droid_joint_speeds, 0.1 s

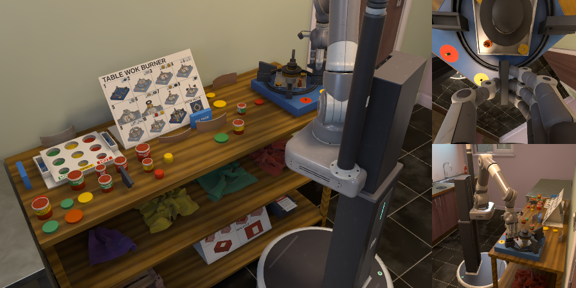R joints 56 22 1 101 -19 64 -9, 374 -447 152, 1 -4 -100, 48 -88 4, 9, tips 0 -17 175, 30 15 178, 0 15 178, -30 15 178. Torso joints 742. Base. Camera -421 1128 1010, 54 -59 -60, -75 -65 -4

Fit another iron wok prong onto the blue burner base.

[-0.02, -0.03, -0.01, 0.06, 0.00, -0.09, 0.05, 1.00, 0.000, 0.000, 0.000, 0.000, 0.000, 0.000, 0.000, 0.000, 0.000, 0.000, 0.000, 0.000, 0.000, 0.000, 0.000, 0.00]
